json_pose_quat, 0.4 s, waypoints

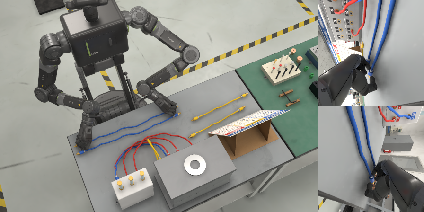R 361 -283 3, -2 -71 -71, 100 -3 0, 12, tips 17 27 107, 17 67 108, 6 43 74, -10 40 66, -21 39 60. L 366 268 5, 0 71 -70, -100 -4 -5, 12, tips 17 -28 106, 17 -66 108, 6 -43 74, -10 -41 66, -21 -39 60. Base. Camera 1213 -183 1745, -45 19 -87, 41 91 -1
{"right": {"position": [0.361, -0.283, 0.003], "rotation": [0.268, 0.663, 0.644, -0.274], "gripper": 0.012, "thumb": [0.017, 0.027, 0.107], "index": [0.017, 0.067, 0.108], "middle": [0.006, 0.043, 0.074], "ring": [-0.010, 0.040, 0.066], "little": [-0.021, 0.039, 0.060]}, "left": {"position": [0.366, 0.268, 0.005], "rotation": [0.281, -0.672, 0.633, 0.262], "gripper": 0.012, "thumb": [0.017, -0.028, 0.106], "index": [0.017, -0.066, 0.108], "middle": [0.006, -0.043, 0.074], "ring": [-0.010, -0.041, 0.066], "little": [-0.021, -0.039, 0.060]}, "base": [0.000, 0.000, 0.000]}

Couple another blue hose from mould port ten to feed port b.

{"right": {"position": [0.361, -0.283, 0.000], "gripper": 0.013, "thumb": [0.017, 0.028, 0.106], "index": [0.017, 0.066, 0.107]}, "left": {"position": [0.365, 0.268, 0.001], "index": [0.017, -0.066, 0.107], "middle": [0.006, -0.044, 0.074]}}
